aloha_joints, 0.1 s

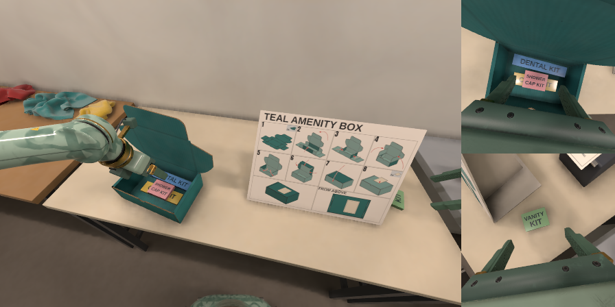R joints 109 86 -126 66 149 -75 -66, 411 -610 878, 25 33 -91, 80 -60 0, 103. L joints 97 63 -104 124 88 -74 66, 462 241 911, 31 -14 -94, -38 -93 1, 86. Torso joints 302. Base. Head 0 49. Camera 158 0 1335, 66 0 -75, 0 -100 0
[1.696, 1.095, -1.809, 2.170, 1.528, -1.295, 1.155, 0.78, 1.905, 1.501, -2.196, 1.156, 2.606, -1.304, -1.149, 0.94, 0.302, 0.000, 0.000, 0.000, 0.000, 0.850]

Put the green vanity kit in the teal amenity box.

[1.695, 1.094, -1.809, 2.168, 1.528, -1.294, 1.154, 0.78, 1.905, 1.480, -2.203, 1.192, 2.526, -1.274, -1.087, 0.94, 0.302, 0.000, 0.000, -0.001, -0.001, 0.850]
